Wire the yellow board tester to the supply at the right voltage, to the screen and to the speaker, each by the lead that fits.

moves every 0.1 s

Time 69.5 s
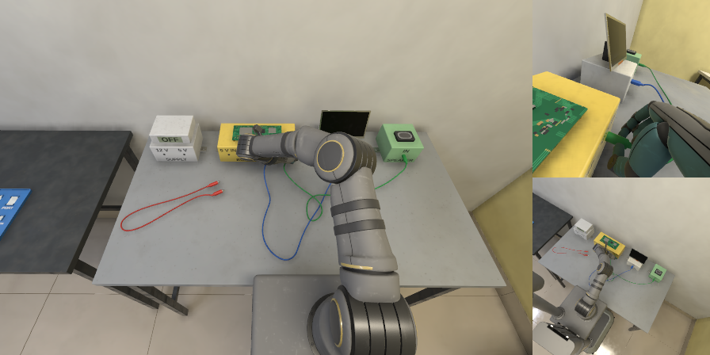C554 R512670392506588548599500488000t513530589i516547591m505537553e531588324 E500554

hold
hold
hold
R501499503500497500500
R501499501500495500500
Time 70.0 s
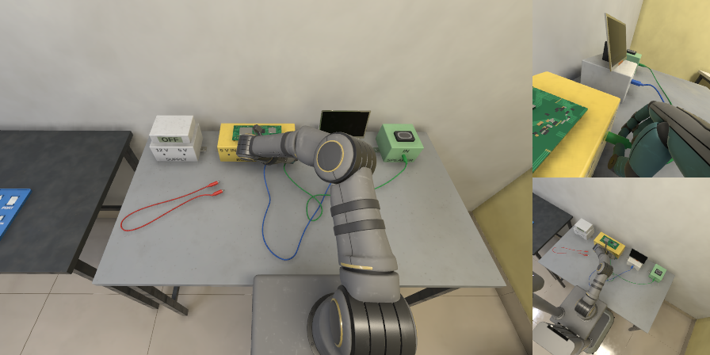C554 R512670392505588548599500489000t513530589i516547591m505537553e531589324 E500554

R501499499500492500500
R501499498500492500500
hold
R500499499500496500500
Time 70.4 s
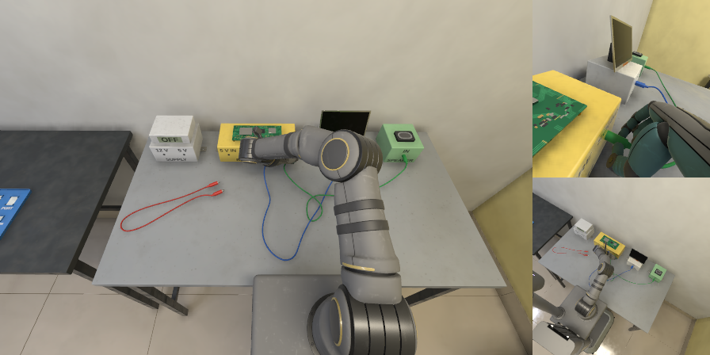C554 R512670391502587548600500496000t514529590i516547591m505537553e532586322 E500554

hold
hold
hold
Rt504517490i504484489
Rt501506497i501494497
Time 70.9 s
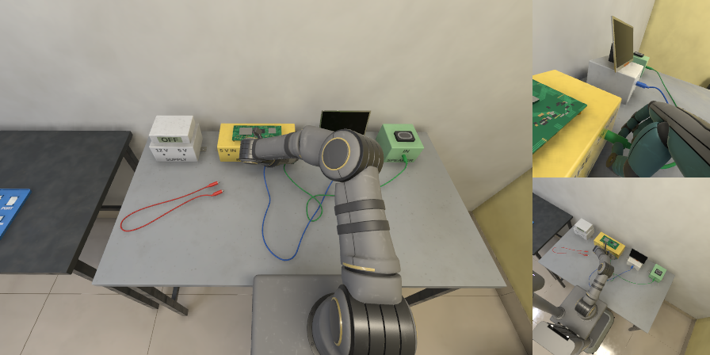C554 R512670391502588548600500497000t515529590i516547591m505537553e532586322 E500554

Rt500499500i500500501
Rt500499500i500501500
Rt500498500i500501500
Rt500498500i500502499
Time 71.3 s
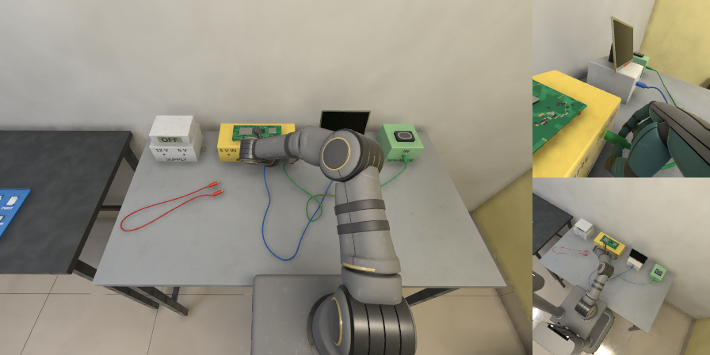C554 R512669391501587548600500497004t515527590i515550592m505537553e532586322 E500554

Rt500495500i500505499m500500501
Ri499506499m500499505
Rt500498500i499505500m500499506
Ri499502501m500499506
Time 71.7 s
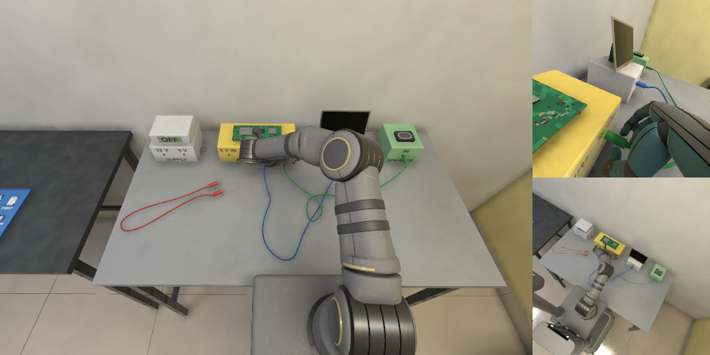C554 R512669391501588548600500497010t514523590i515556591m505536558e532586322 E500554

R501499499i500500501m500500505
R501493498
R501486495
R501476489
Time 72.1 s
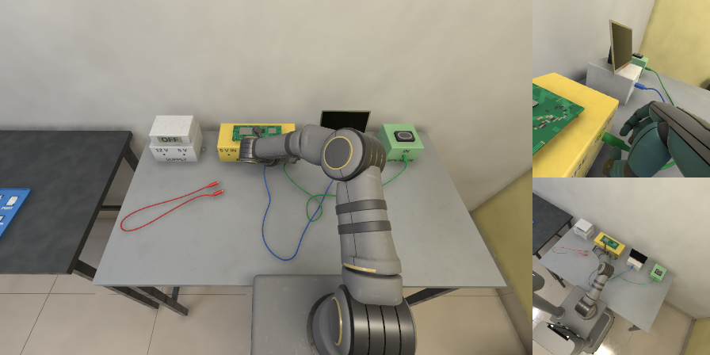C554 R512667390501588548600500497010t514523590i515555592m505536562e533584322 E500554

R501470482
R501474474e511474486
R501482469
R501490463
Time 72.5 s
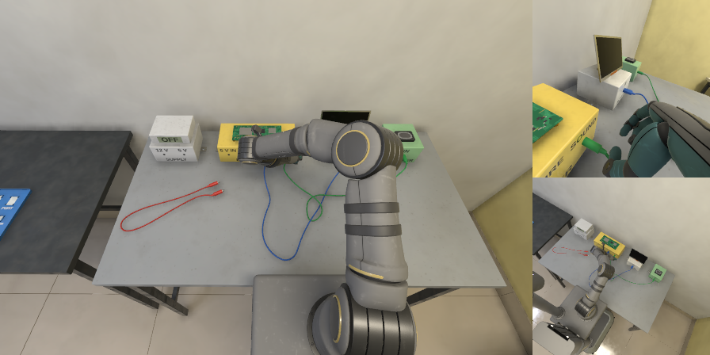C554 R512660382501587549600500497010t514523590i515555592m505536562e535577318 E500554

R501494460
R501497463
R501499470
R501500481
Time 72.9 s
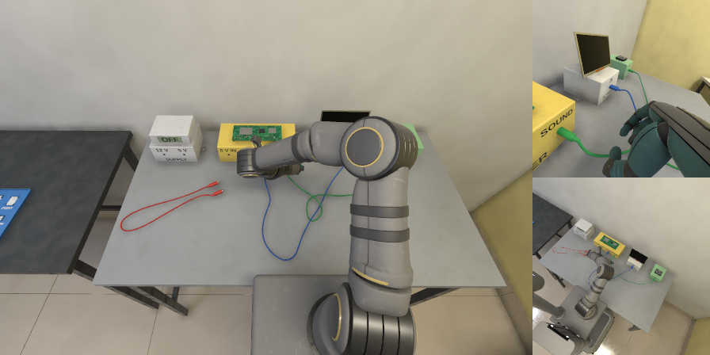C554 R512659371501587549600500497010t514523590i515555592m505536562e537571314 E500554

hold
hold
hold
hold
B500501500
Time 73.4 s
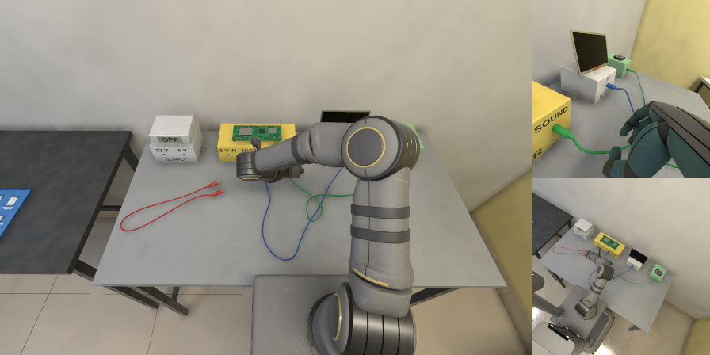C554 R512659369501587548600500497010t514523590i515555592m505536562e537570313 E500554

B501507500
R500499500 B503520500
B506534500
R497500500 B508546500
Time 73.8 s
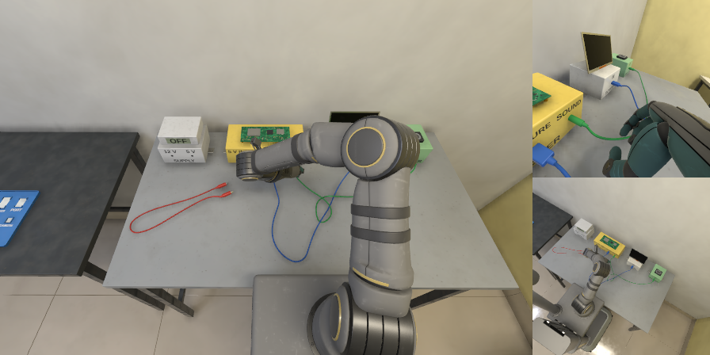C554 R513659370501587548600500498010t514523590i515555592m505536562e540570314 E500554

B509555501
B509560501
B510560500
B510556500
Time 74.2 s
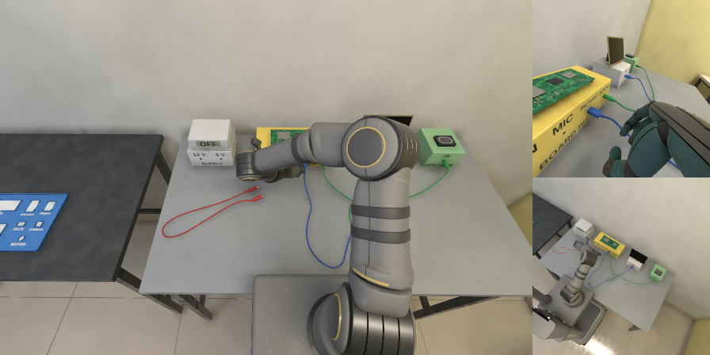C554 R510662372502587548600500497010t514523590i515555592m505536562e538573315 E500554

B508550500
B506540500
B504527500
B502512500
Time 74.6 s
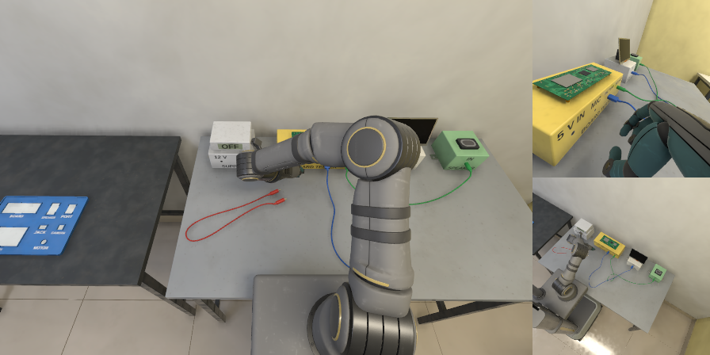C554 R519660368501588548600500498010t514523590i515555592m505536562e545570312 E500554

hold
hold
hold
hold
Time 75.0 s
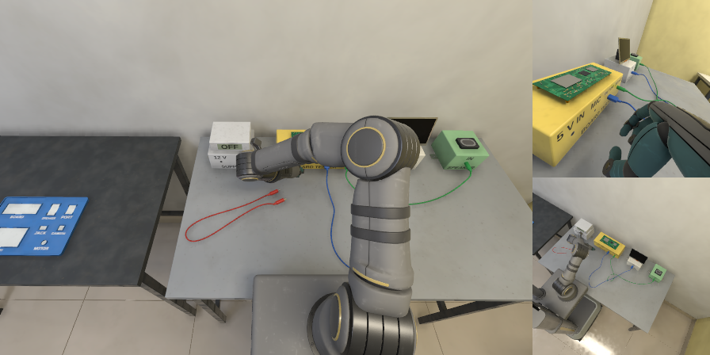C554 R519660368501588548600500498010t514523590i515555592m505536562e544571312 E500554

hold
hold
R502499499499504500500t500498501i500502500
R503499498498509500500
R505499496497515500500t500498500
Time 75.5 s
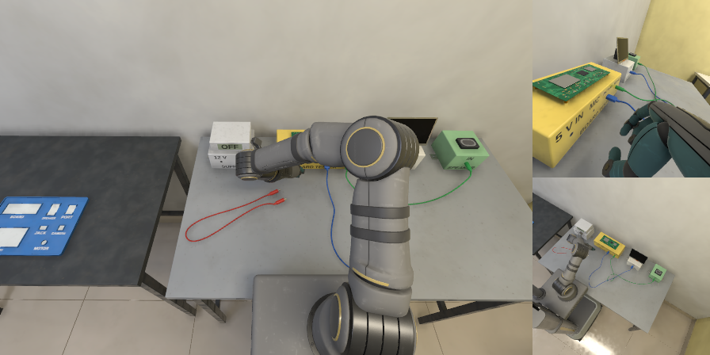C554 R519659368503588548600500495012t514522591i515557592m505536562e544571312 E500554

R507499495497520499500
R508500493497522498500
R508501492497524498500
R505503490497524498500
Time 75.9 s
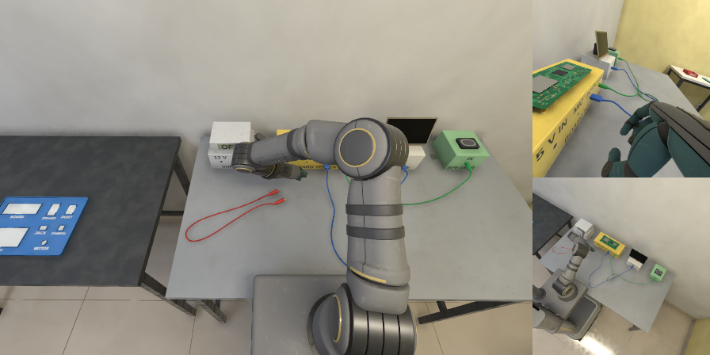C554 R522659366514589543596498473013t514521590i515557592m505536562e542574315 E500554

R502504489498524497500
R498506488499524496500
R493506488500524496500
R487508487501524496500
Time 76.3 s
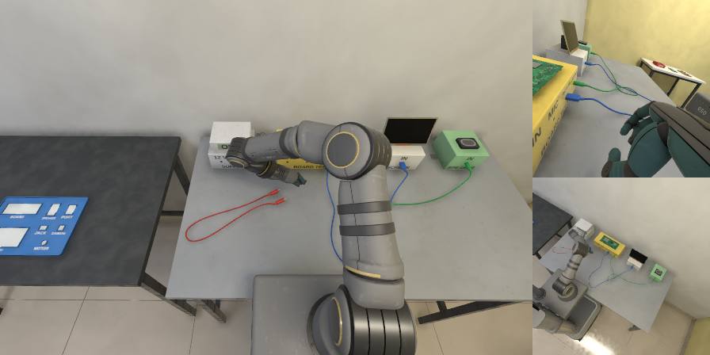C554 R522661362528589536586494449013t514521590i515557592m505536562e538580318 E500554

R481510487502524496500
R473512488503524496500
R467514489504524496500
R461517490506523497500
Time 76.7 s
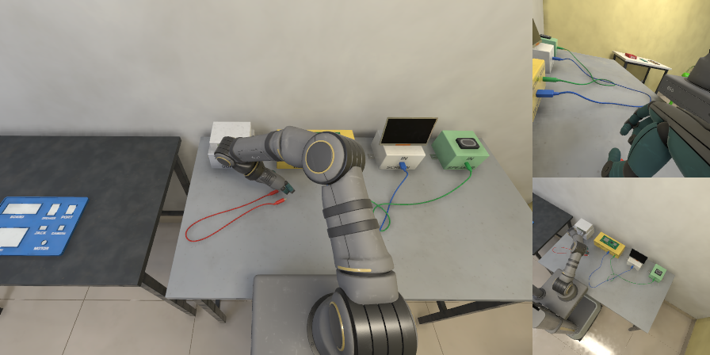C554 R515664358540587530569493428013t514521590i515557592m505536562e531588321 E500554

R458518491508522498500e460534501
R463518494508518499500e465528497
R472515496507514499500
R484510498505509500500
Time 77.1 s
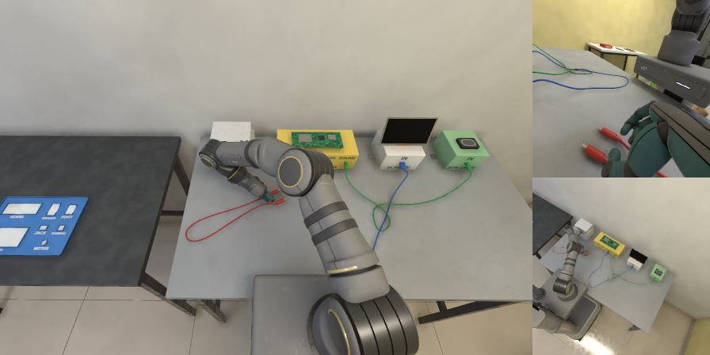C554 R503666358549583526550498413013t514521590i515557592m505536562e519594323 E500554

hold
hold
R500500500
hold
hold
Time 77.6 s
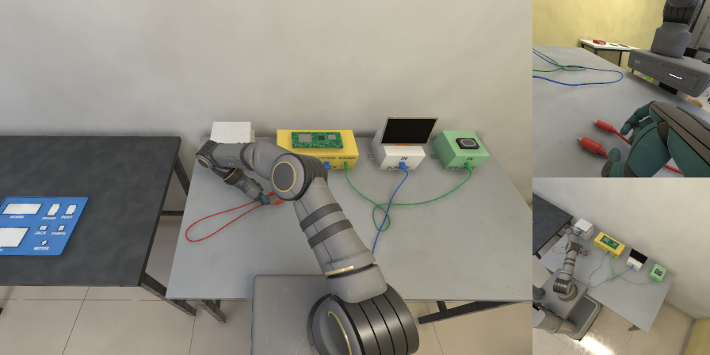C554 R501667358550583526546500411013t514521590i515557592m505536562e517596323 E500554

R506500504
R511501508
R516505511500501500500
R517509512
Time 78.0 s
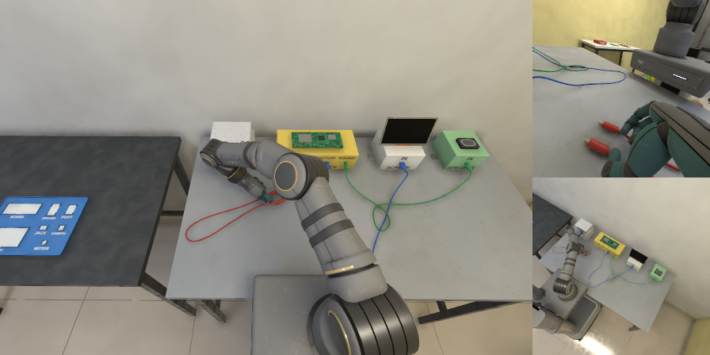C554 R504672358549583527548500412013t514521590i515557592m505536562e519600321 E500554

R515514510500502501500
R511518507
R507516504
R504513502500500500500
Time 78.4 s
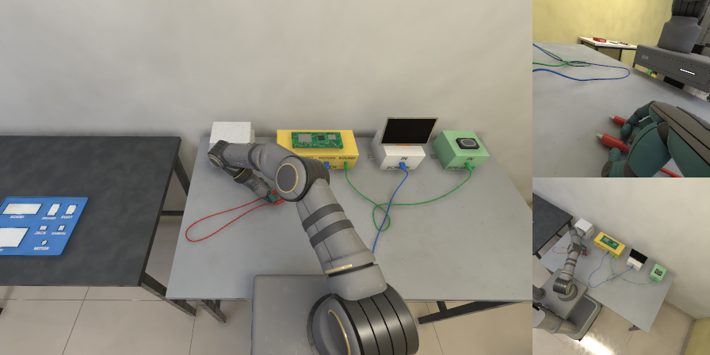C554 R508673362550583525544500410013t514521590i515557592m505536562e519599324 E500554

hold
hold
hold
Ri499501500
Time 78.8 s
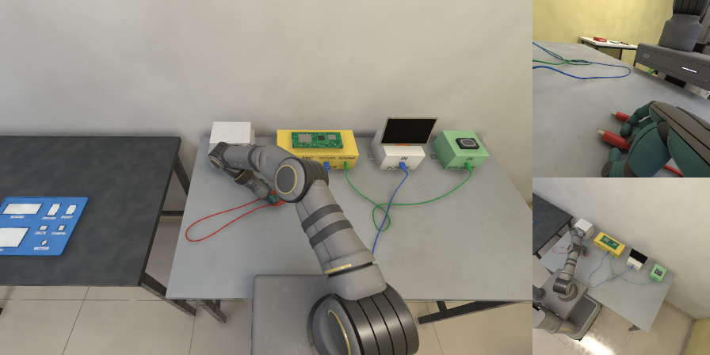C554 R508678360549583526547500412013t514521590i515557591m505536562e520605322 E500554

Rm500500501
hold
hold
Rt499499501i499501501
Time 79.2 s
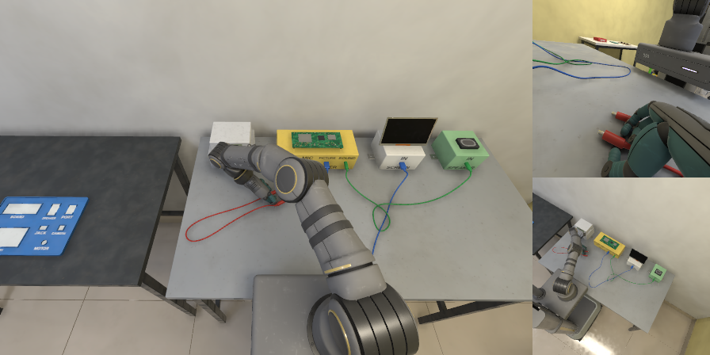C554 R508678360549583526547500412013t514521590i514557591m505536562e520605322 E500554

Rt500502501i500498501
Rt500505500i500496500
Ri500495500
Ri501495500
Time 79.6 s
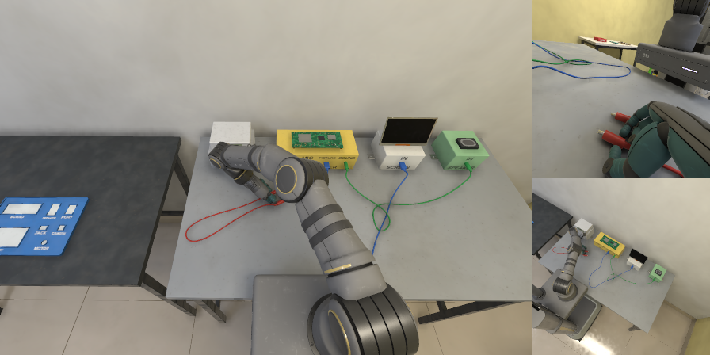C554 R508678360549583526547500412007t515525590i515553591m505536562e520605322 E500554

Ri501495500
Rt500502500i501495500
Ri500495500
Rt500503500i500495500
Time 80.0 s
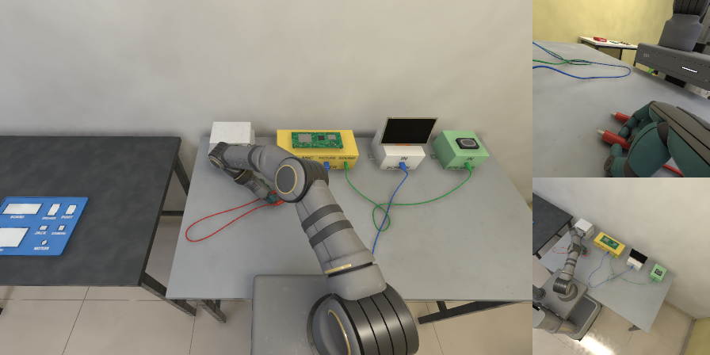C554 R508678360549583526547500412003t515527590i515549592m505536562e520605322 E500554

Rt500500499i500498499
Rt500505497i501494496m500500498
Rt501509495i502491494m500500497
Rt501511495i502490494
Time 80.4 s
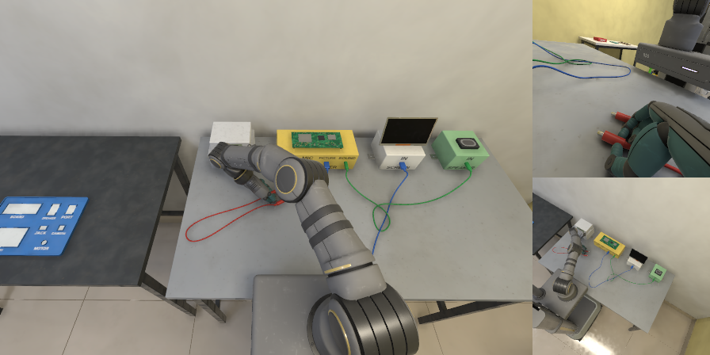C554 R508679360549583526547500412001t515528589i516547591m505536560e520605322 E500554

Rt501510496i502491496m500500497
R501496500t500508497i501493497
R501492500t501508497i501492496m500500497
R501484500t501507497i500493496
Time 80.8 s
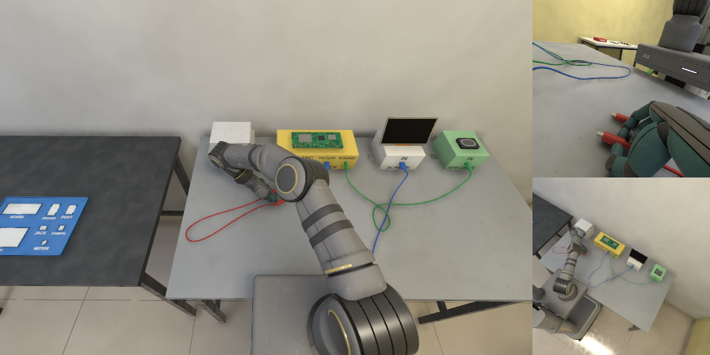C554 R508673363550583525545500411001t515528590i517547591m505536557e519600324 E500554

R501478500500499500500t501505498i500495498m500500497
R500478500500496500500
R499482500501491501500m500500498
R495484499501485501500m500501498
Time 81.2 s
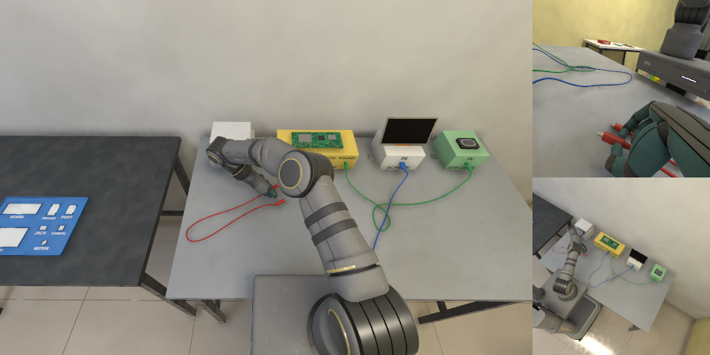C554 R507667363548583528550501413002t515528590i515547592m505537554e520595324 E500554

R491484499502480501500
R485484499501477501500
R482485498501476500500
R478486498501475500500
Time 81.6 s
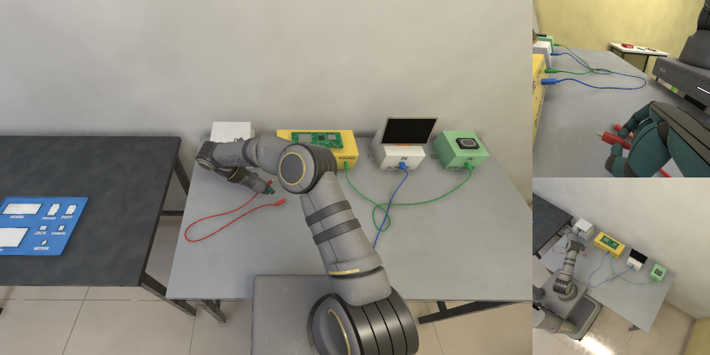C554 R502667360538583541571502429002t515528590i515547592m505537553e521592319 E500554

R476487497501475500500
R474489496500475500500
R473491495499475500500
R474493495499475500500
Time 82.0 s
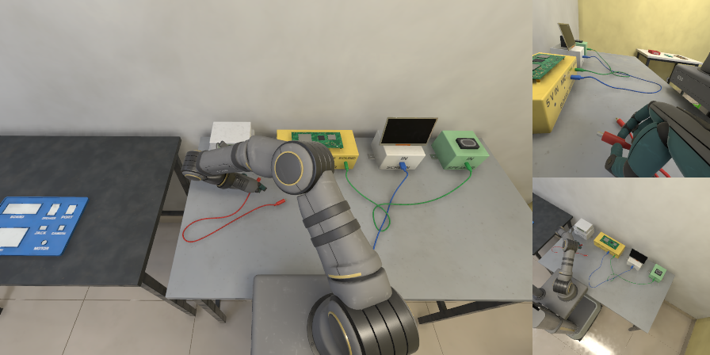C554 R494663359526583550587502451002t515528590i515547592m505537553e518587317 E500554

R475495495499475500500
R478496495499476500500
R481498495498476500500
R485501496498475499500
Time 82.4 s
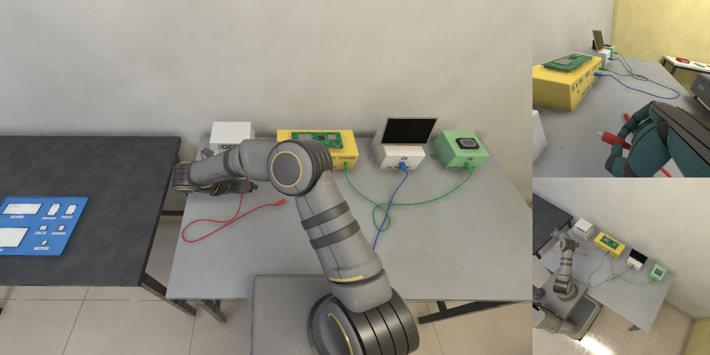C554 R486662358512584553597501476002t515528590i515547592m505537553e517583314 E500554

R489503497498476499500
R493504498498479499500
R497503499498483500500
hold
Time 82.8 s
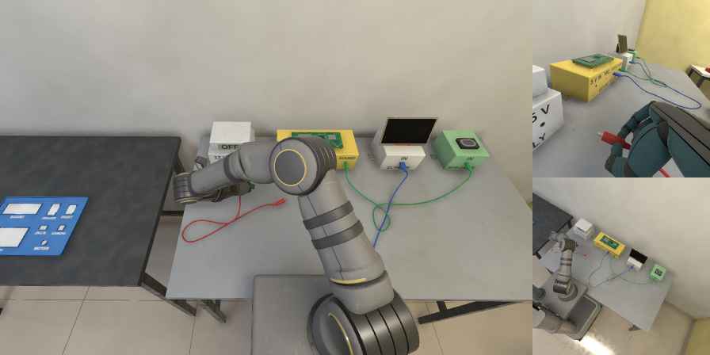C554 R483664357501585553600500498002t515528590i515547592m505537553e517580313 E500554

R500501500
hold
hold
hold
R501504510
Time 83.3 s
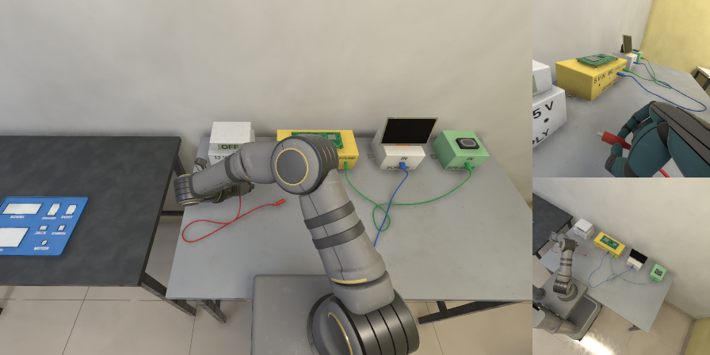C554 R483664357499585553600500501002t515528590i515547592m505537553e518580313 E500554

R500508521500501500500
R498512532499502500500
R498513538499503500500
R498512542499503500500
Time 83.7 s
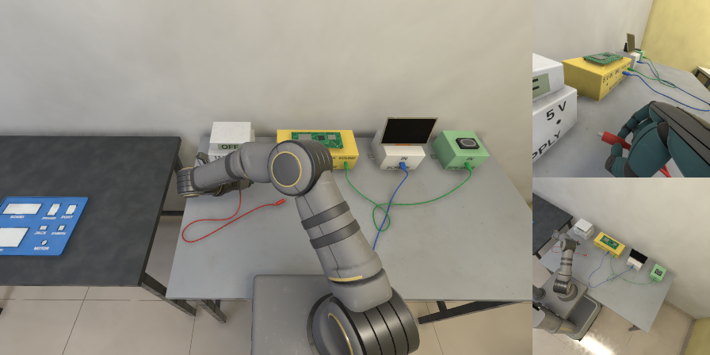C554 R482667365501585552600500499002t515528590i515547592m505537553e516585315 E500554

R499510542500503500500t501506497i501494496
R500507533500502500500t501507497i501493496
R500503521t502509496i502492495
Rt501510496i502491495
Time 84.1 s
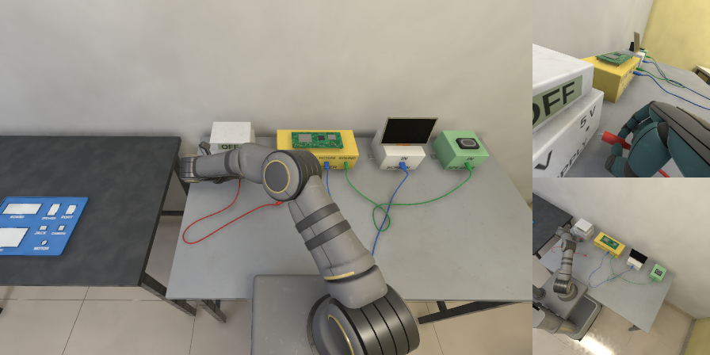C554 R482666379504586551600500494002t515528590i516547591m505537553e513589319 E500554

Rt501506498i501494497
Rt501504498i500495497
R501499501
Rt501505498
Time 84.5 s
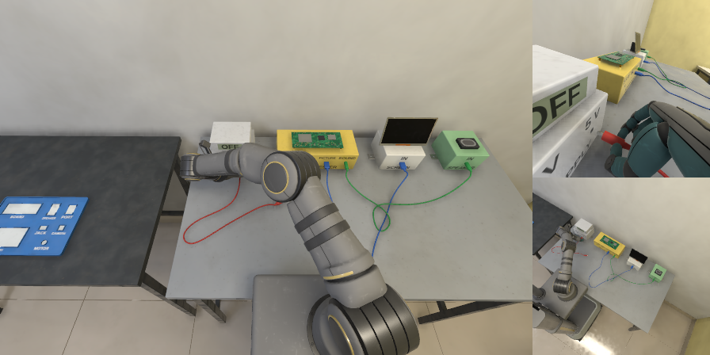C554 R482670377502586552600500496002t515527590i516547591m505537553e513594317 E500554

hold
hold
R501500502499499500500
R500500505498498501500
R500500506
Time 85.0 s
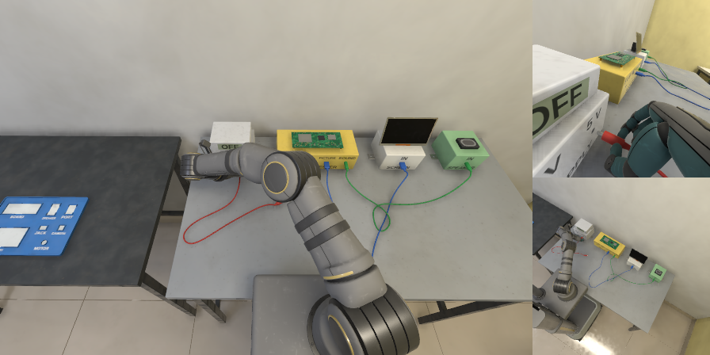C554 R482670377502586551600500497002t515527590i516547591m505537553e514594317 E500554

R501499506
R501499506499499500500
R501499506
hold
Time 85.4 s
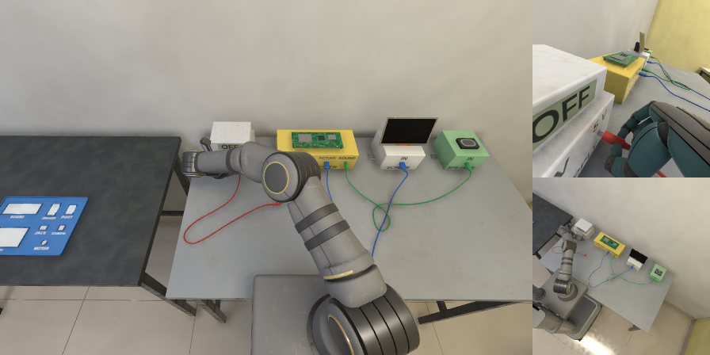C554 R481670379501587550600500498002t515527590i516547591m505537553e514595317 E500554

hold
Rt502507497i501494497
Rt502509496i501493496
Rt502510496i501492496
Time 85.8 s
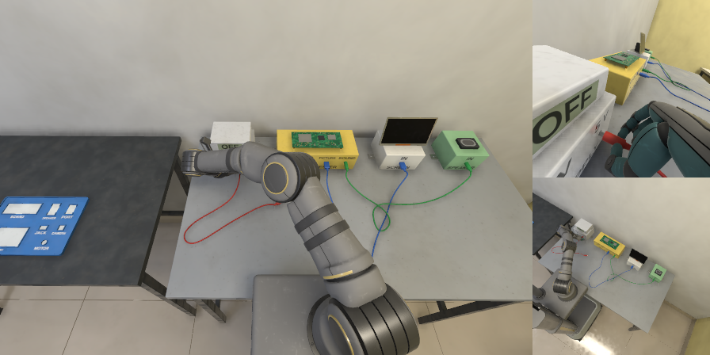C554 R481670380501587550600500498002t515528590i516547591m505537553e514595317 E500554

Rt502511495i502491495
Rt502514493i502487493
R501500504500502500500t503521487i503481486
R500500505500505500500t504522486i502478482
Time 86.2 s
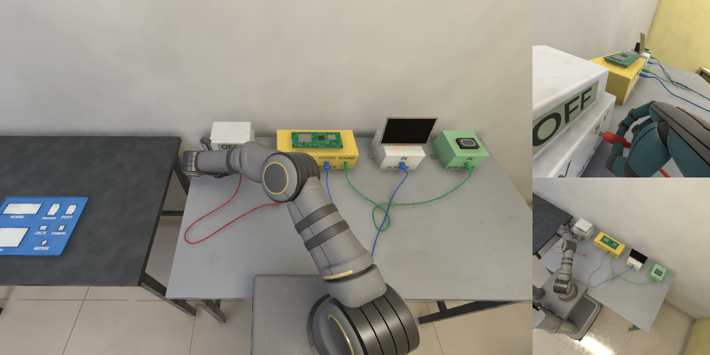C554 R482670380501587550600500498001t514529590i517548592m505537553e513595317 E500554

R500500507500507500500t505523485i504477481
R500500508500508500500
R501500508500507500500i505478482
R501500509501506500500
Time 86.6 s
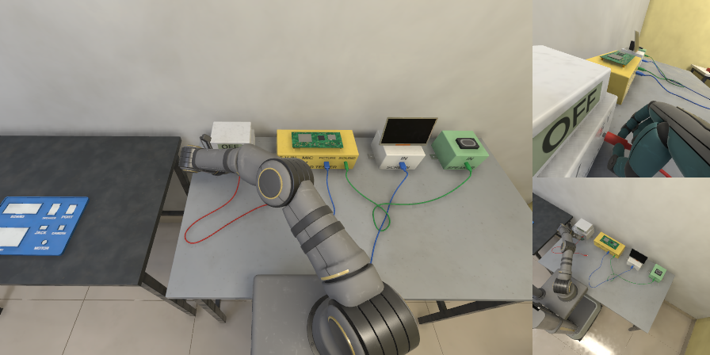C554 R481670381505587549600500490000t513529590i515547592m505537553e511599317 E500554

hold
hold
hold
hold
hold
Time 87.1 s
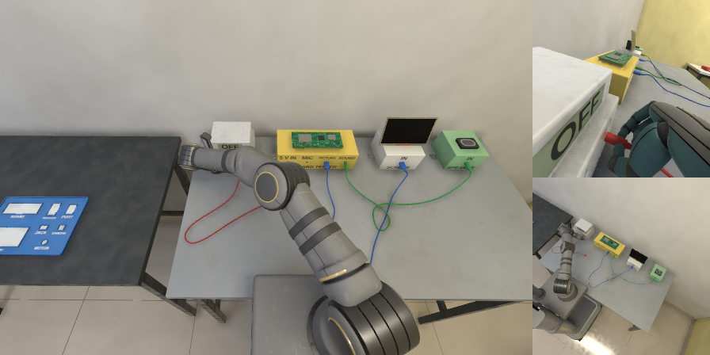C554 R481670382507586550599500487000t512529590i516547592m505537553e510601317 E500554

R502499503500498500500
R501500501500496500500
R501500500500494500500
R501500498500493501500
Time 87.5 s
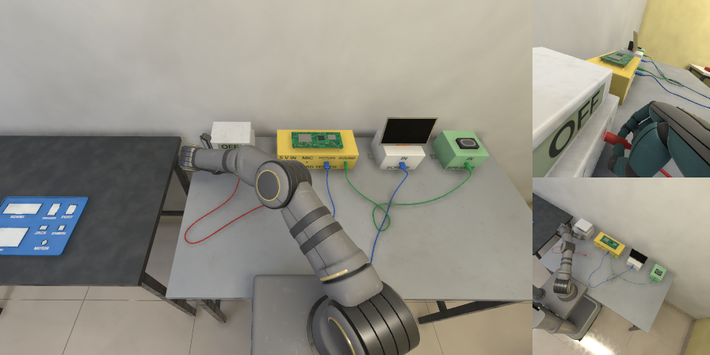C554 R481670382505586550600500490000t513529590i516547592m505537553e511600317 E500554

hold
hold
R500499499t506522485i505480484
Rt506518489i504483488m500501499
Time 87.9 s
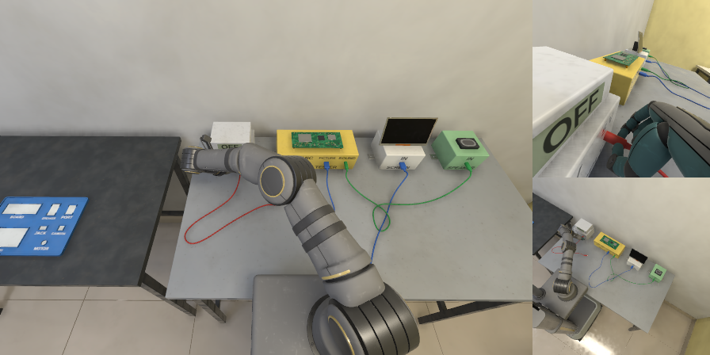C554 R482666385504586550600500492000t514529590i516547592m505537553e511593320 E500554

Rt505514492i503486491m500501498
Rt504511495i502489494
Rt503511494m500499500
Rt502509496i501491495m500500501
